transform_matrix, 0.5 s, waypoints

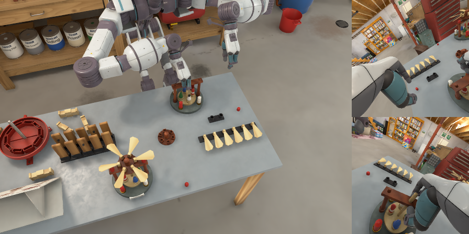R 610 -22 145, 8 9 -99, 98 -17 7, 14, tips 24 34 133, 26 80 135, 9 56 79. L 656 194 276, 5 -1 -100, -99 13 -5, 22, tips 21 -28 153, 22 -87 154, 9 -54 93. Base. Camera 1475 -479 1299, -50 23 -83, 42 91 0
right matrix: 0.160 0.984 0.082 0.610 0.982 -0.167 0.090 -0.022 0.103 0.066 -0.993 0.145; gripper: 0.014; thumb: 0.024 0.034 0.133; index: 0.026 0.080 0.135; middle: 0.009 0.056 0.079
left matrix: -0.133 -0.990 0.053 0.656 -0.991 0.133 -0.014 0.194 0.007 -0.054 -0.999 0.276; gripper: 0.022; thumb: 0.021 -0.028 0.153; index: 0.022 -0.087 0.154; middle: 0.009 -0.054 0.093
base: 0.000 0.000 0.000

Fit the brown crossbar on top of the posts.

right matrix: 0.142 0.988 0.067 0.614 0.989 -0.145 0.036 0.010 0.046 0.061 -0.997 0.184; gripper: 0.021; thumb: 0.024 0.029 0.133; index: 0.024 0.087 0.135; middle: 0.009 0.054 0.090
left matrix: -0.132 -0.990 0.052 0.656 -0.991 0.131 -0.024 0.194 0.017 -0.055 -0.998 0.276; index: 0.022 -0.088 0.155
